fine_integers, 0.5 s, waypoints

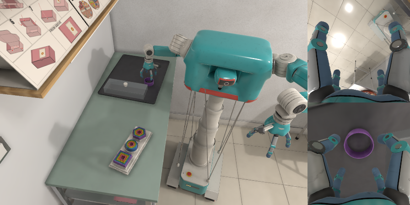R -134 -515 932, 1 0 -100, 62 -78 0, 90, tips 0 -52 123, 52 0 123, 0 52 123, -52 0 123. L 473 213 1222, 0 0 -100, 0 -100 0, 126, tips 0 73 123, 73 0 123, 0 -73 123, -73 0 123. Base. Camera 1115 -58 1929, -68 -23 -69, -32 95 1
-13411,-51479,93209,29660,10330,135,9036,0,-5190,12306,5189,0,12312,0,5186,12319,-5203,0,12334,47348,21305,122228,-31415,-28,22,12610,0,7270,12313,7279,0,12309,0,-7276,12310,-7271,0,12312,0,0,0

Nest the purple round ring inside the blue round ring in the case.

-13221,-51414,90209,29673,10488,92,7577,0,-4288,12309,4163,0,12312,0,4160,12319,-4195,0,12333,47352,21304,122254,-31414,-26,-95,12610,0,7273,12312,7280,0,12308,0,-7277,12309,-7280,0,12308,10,-6,0
